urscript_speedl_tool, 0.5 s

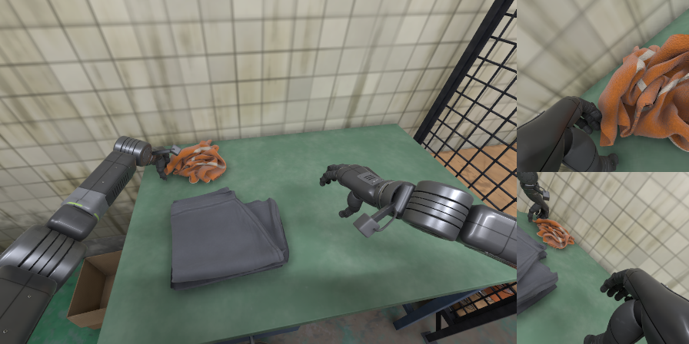R 183 422 343, -14 94 31, -37 -34 86, 70, tips 15 4 124, 21 89 125, 4 89 125, -13 90 122, -27 89 109. L -331 566 579, -1 100 7, 15 7 -99, 46, tips 15 -17 124, 21 -77 125, 4 -77 126, -12 -78 121, -28 -79 109. Base. Head -9 43. Camera 1404, 0 70 71, 100 0 0

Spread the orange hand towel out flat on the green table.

speedl(in_tool([0.000, -0.001, 0.000, 0.00, 0.00, 0.00]), a=5) # right
rq_move(71) # right
set_thumb([0.000, 0.000, 0.000]) # right
set_index([0.000, 0.000, 0.000]) # right
set_middle([0.000, 0.000, 0.000]) # right
set_ring([0.000, 0.000, 0.000]) # right
set_little([0.000, 0.000, 0.000]) # right
speedl(in_tool([-0.001, 0.001, 0.006, -0.01, 0.00, 0.00]), a=5) # left
rq_move(135) # left
set_thumb([0.000, 0.000, 0.000]) # left
set_index([0.000, 0.000, 0.000]) # left
set_middle([0.000, 0.000, 0.000]) # left
set_ring([0.000, 0.000, 0.000]) # left
set_little([0.000, 0.000, 0.000]) # left
set_base([0.000, 0.000, 0.000])
set_head([0.00, 0.00])
